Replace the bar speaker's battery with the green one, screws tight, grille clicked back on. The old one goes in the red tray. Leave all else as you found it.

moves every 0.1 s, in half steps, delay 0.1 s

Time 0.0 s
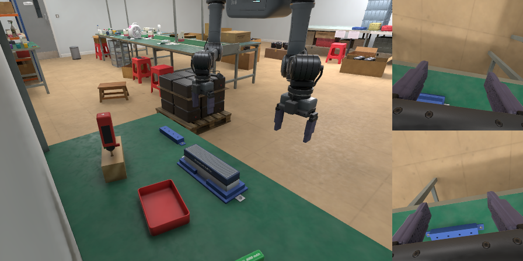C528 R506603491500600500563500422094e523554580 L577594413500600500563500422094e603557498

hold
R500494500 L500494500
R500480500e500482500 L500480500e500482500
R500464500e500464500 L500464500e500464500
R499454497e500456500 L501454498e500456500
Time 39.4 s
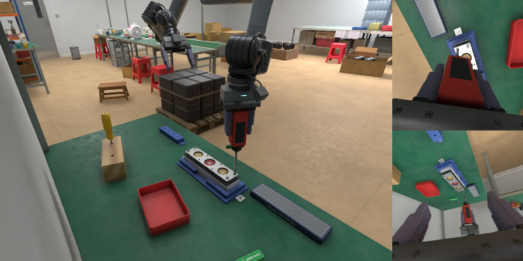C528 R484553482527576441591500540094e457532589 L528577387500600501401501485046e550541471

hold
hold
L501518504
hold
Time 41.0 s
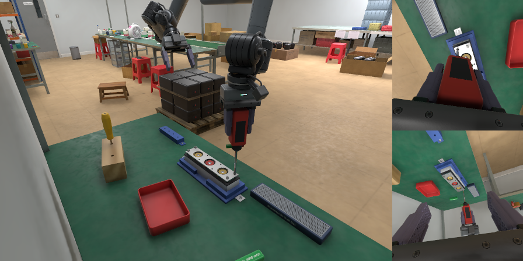C528 R484553482527576441591500540094e457532589 L528577387500600501401500485046e550541471

hold
hold
hold
hold
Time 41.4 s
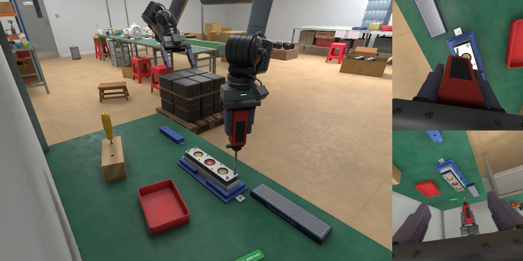C528 R484553482527576441591500540094e457532589 L528577387500600501401500485046e550541471

hold
L501508504
L501500504
L501498503
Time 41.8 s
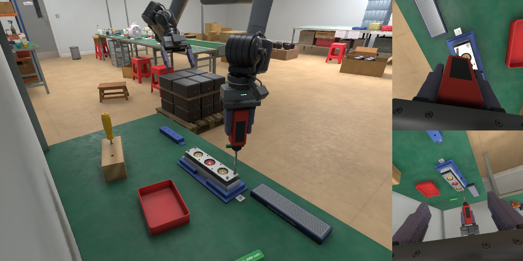C528 R484553482527576441591500540094e457532589 L528577387500600501401500485046e550541471

hold
L500490500
L497480501
L482468502500498500500
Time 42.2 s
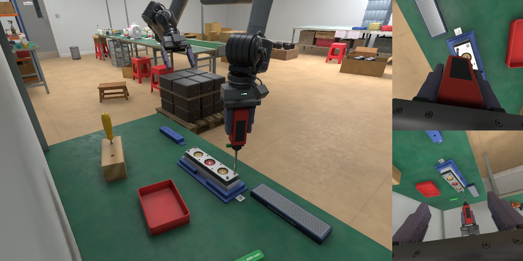C528 R484553482527576441591500540094e456532589 L528576388500600500401500485046e550541471

L463464504500496500500
L433476508500494500500
L411492513502492501500
L400500513502490501500
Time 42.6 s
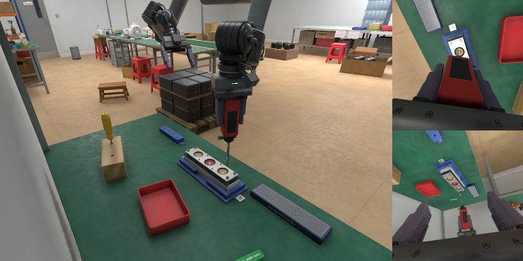C528 R484553482527576441591500540094e457532589 L520570389500600500402500482046e547540470

L398500512500490500500
L400500513500492500500
L400500513499492502500
L400500513499490502500
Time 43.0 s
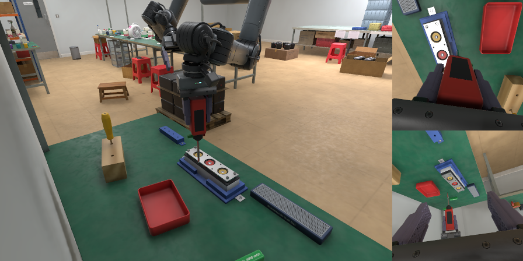C528 R484553482527576441591500540094e457532589 L498570393501600501403501475046e543538465

L400500513499490502500
L400500513499492502500
L402500514500492500500
L400498513500490500500
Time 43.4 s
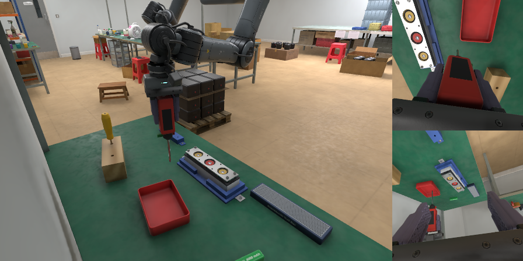C528 R484553482527576441591500540094e457532589 L475571396500600501405500468046e536534459

L400498513499490502500
L397498514499492502500
L402500514500492500500
L411498513499492502500
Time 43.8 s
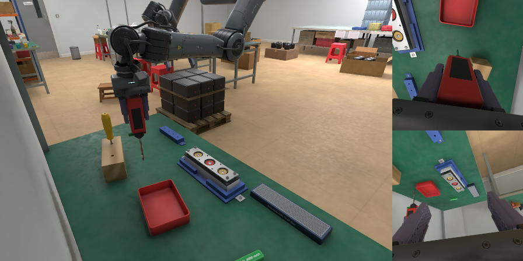C528 R485553482527576441591500540094e457532589 L453571399500600501408501462046e525527452

L426498510499494502500
L457498506
hold
L500498500
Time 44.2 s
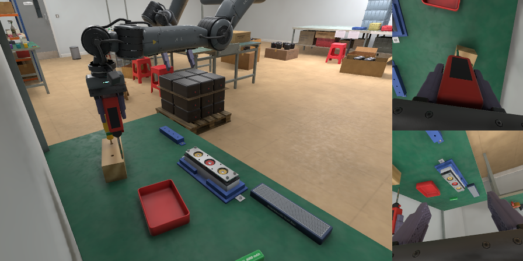C528 R484553482527576441591500540094e457532589 L438571401500600500409501458046e515518448

hold
hold
hold
L500498500500498500500 B500500495
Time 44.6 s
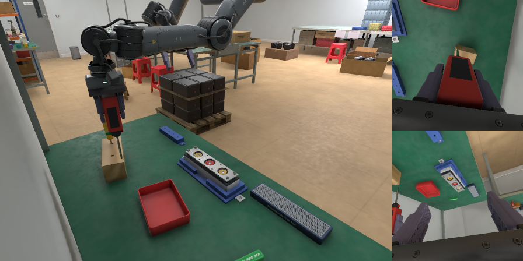C528 R484553482527576441591500540094e457532589 L438571401500600500409500458046e515518448

B500500482
B500499469
B500499466
B500500477
